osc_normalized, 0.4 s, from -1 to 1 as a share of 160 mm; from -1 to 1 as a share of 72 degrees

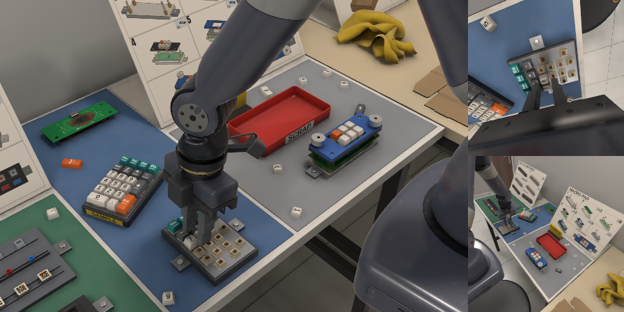R 390 228 848, 1 12 -99, -99 13 0, 24. Base. Camera -10 604 1477, 49 -57 -66, -76 -65 0

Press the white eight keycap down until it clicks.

[-0.094, -0.027, 0.038, -0.089, 0.036, 0.000, 0.55, 0.000, 0.000, 0.000]
